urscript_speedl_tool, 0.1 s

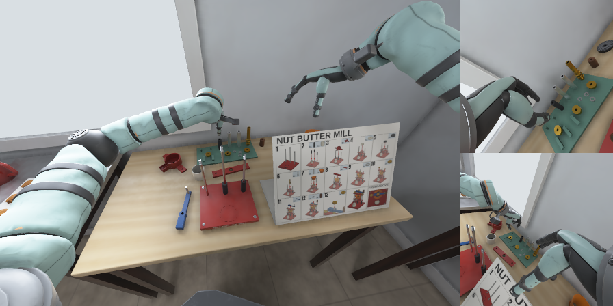R 190 192 400, -35 92 -16, -47 -3 88, 81, tips 13 -10 103, 18 89 104, 3 90 105. L -51 338 517, -3 98 17, -6 17 -98, 16, tips 13 -19 104, 13 -60 105, 5 -37 62. Base. Head 14 35. Camera 1375, -2 67 74, 100 3 0

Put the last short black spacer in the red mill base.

speedl(in_tool([0.000, 0.000, 0.000, 0.00, 0.00, 0.00]), a=5) # right
rq_move(0) # right
set_thumb([0.000, 0.000, 0.000]) # right
set_index([0.000, 0.000, 0.000]) # right
set_middle([0.000, 0.000, 0.000]) # right
speedl(in_tool([-0.025, -0.116, 0.132, -0.13, 0.45, -0.47]), a=5) # left
rq_move(203) # left
set_thumb([0.000, 0.000, 0.000]) # left
set_index([0.000, 0.000, 0.000]) # left
set_middle([0.000, 0.000, 0.000]) # left
set_base([0.000, 0.000, 0.00])
set_head([0.00, 0.00])
